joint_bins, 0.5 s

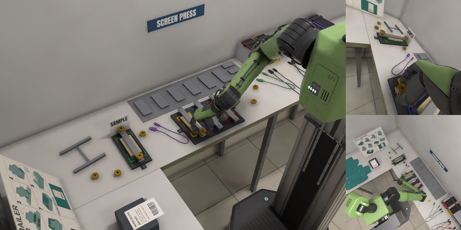R joints -37 41 127 -74 80, 276 -353 51, -3 7 -100, 64 -76 -7, 34, tips 16 22 124, 24 71 125, 6 71 125, -10 41 65. Torso joints 791. Base. Camera 899 438 1128, -37 -61 -70, -85 52 -1

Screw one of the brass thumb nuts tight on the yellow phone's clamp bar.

86 183 116 238 83 92 128 128 128 128 128 128 128 128 128 128 128 128 128 128 128 128
